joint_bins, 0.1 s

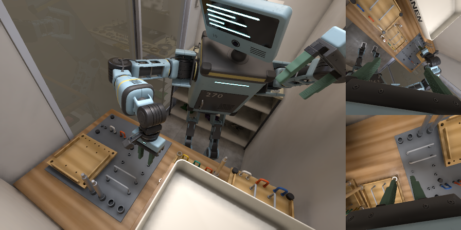R joints 129 58 -101 99 -90 88 -112, 533 -361 222, 16 -8 -98, -47 -88 0, 35. L joints 151 4 -75 40 -58 108 -112, 498 9 582, 3 -43 -90, 23 -88 42, 110. Torso joints 441. Base. Camera 851 -291 780, -72 2 -70, -7 99 10

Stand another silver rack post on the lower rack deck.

127 127 126 113 128 126 117 80 127 128 128 129 128 127 128 255 129 128 128 128
